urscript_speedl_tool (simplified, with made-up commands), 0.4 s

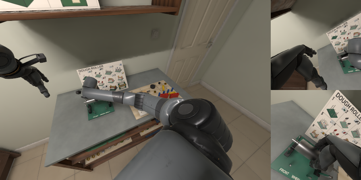R -322 590 479, 8 98 -20, -39 21 89, 37, tips 17 20 124, 26 73 125, 6 73 125, -14 43 57. L -409 283 296, 0 100 0, 66 0 -75, 96, tips 17 13 122, 29 -106 123, 6 -107 125, -18 -107 121. Base. Head -41 45. Camera 713, 0 71 70, 100 0 0

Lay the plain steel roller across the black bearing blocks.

right: speedl(in_tool([-0.001, 0.019, 0.090, 0.00, 0.00, 0.00]), a=5)
right: rq_move(197)
right: set_thumb([0.001, -0.006, 0.002])
right: set_index([0.000, 0.002, 0.002])
right: set_middle([0.000, 0.003, 0.000])
right: set_ring([0.000, 0.000, 0.000])
left: speedl(in_tool([0.000, 0.000, 0.000, 0.00, 0.00, 0.00]), a=5)
left: rq_move(0)
left: set_thumb([0.000, 0.000, 0.000])
left: set_index([0.000, 0.000, 0.000])
left: set_middle([0.000, 0.000, 0.000])
left: set_ring([0.000, 0.000, 0.000])
set_base([0.000, 0.000, 0.000])
set_head([0.00, 0.00])
